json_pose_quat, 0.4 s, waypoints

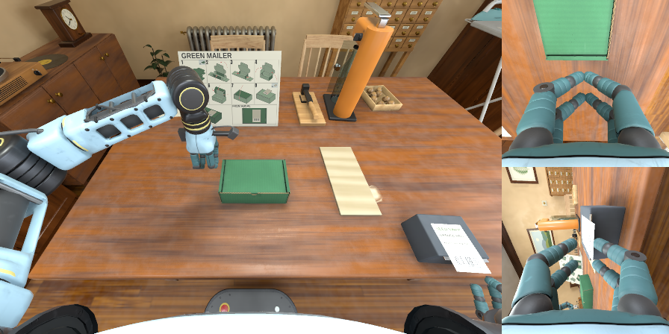R 166 -513 97, 98 -6 -21, -21 1 -98, 21, tips 19 -19 131, 19 19 131, -19 18 131, -19 -19 131. L 460 119 154, 1 0 -100, -100 1 -1, 0, tips 19 5 130, 19 -9 130, -19 -6 131, -19 7 130. Base. Head 0 52. Camera 127 -1 559, 62 0 -79, 0 -100 0
{"right": {"position": [0.166, -0.513, 0.097], "rotation": [0.431, -0.534, 0.565, -0.458], "gripper": 0.021, "thumb": [0.019, -0.019, 0.131], "index": [0.019, 0.019, 0.131], "middle": [-0.019, 0.018, 0.131], "ring": [-0.019, -0.019, 0.131]}, "left": {"position": [0.460, 0.119, 0.154], "rotation": [0.004, -0.703, 0.711, -0.003], "gripper": 0.000, "thumb": [0.019, 0.005, 0.130], "index": [0.019, -0.009, 0.130], "middle": [-0.019, -0.006, 0.131], "ring": [-0.019, 0.007, 0.130]}, "base": [0.000, 0.000, 0.000], "head": [0.001, 0.902]}

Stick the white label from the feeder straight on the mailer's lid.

{"right": {"position": [0.202, -0.516, 0.075], "rotation": [0.434, -0.536, 0.563, -0.456], "gripper": 0.022, "middle": [-0.019, 0.019, 0.131]}, "left": {"position": [0.460, 0.120, 0.154], "rotation": [0.001, -0.703, 0.711, 0.001], "thumb": [0.019, 0.002, 0.129], "index": [0.019, -0.005, 0.129], "middle": [-0.019, -0.002, 0.129], "ring": [-0.019, 0.002, 0.128]}}
